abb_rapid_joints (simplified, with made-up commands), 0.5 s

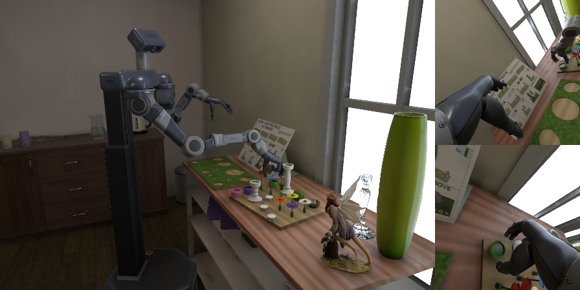R joints -4 51 -31 44 10 -55 23, 686 -43 83, 0 0 -100, 99 11 0, 60, tips 15 10 124, 24 84 125, 6 84 125, -10 40 66, -21 39 59. L joints 91 44 -55 135 59 -85 8, 401 301 333, 34 -4 -94, -93 11 -34, 96, tips 15 12 123, 21 -106 124, 4 -106 125, -13 -107 122, -28 -104 102. Torso joints 651. Base. Camera 543 -1574 638, -9 96 -25, 100 9 -2
T_ROB_R: MoveAbsJ [-4.0,51.2,-31.0,43.9,9.9,-55.5,23.0], v10, fine, tool0;
T_ROB_R: g_MoveTo 59.6;
T_ROB_R: Set_thumb [14.9,9.6,124.4];
T_ROB_R: Set_index [23.7,84.3,125.3];
T_ROB_R: Set_middle [6.2,84.0,125.4];
T_ROB_R: Set_ring [-10.1,40.0,66.2];
T_ROB_R: Set_little [-21.0,39.2,59.5];
T_ROB_L: MoveAbsJ [91.2,44.4,-55.4,135.3,58.8,-85.3,7.5], v10, fine, tool0;
T_ROB_L: g_MoveTo 96.0;
T_ROB_L: Set_thumb [15.0,12.0,123.1];
T_ROB_L: Set_index [21.1,-105.6,124.2];
T_ROB_L: Set_middle [4.0,-106.2,125.3];
T_ROB_L: Set_ring [-12.6,-106.9,121.5];
T_ROB_L: Set_little [-28.2,-104.4,102.2];
Set_torso [650.9];
Set_base [0.0,0.0,0.0];

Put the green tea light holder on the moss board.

T_ROB_R: MoveAbsJ [-5.6,51.4,-30.6,37.3,10.2,-50.0,23.0], v80, fine, tool0;
T_ROB_R: g_MoveTo 59.9;
T_ROB_R: Set_thumb [15.1,8.8,124.3];
T_ROB_R: Set_index [23.7,84.4,125.3];
T_ROB_R: Set_middle [6.2,84.1,125.4];
T_ROB_R: Set_ring [-10.2,40.1,66.7];
T_ROB_R: Set_little [-21.0,39.5,59.3];
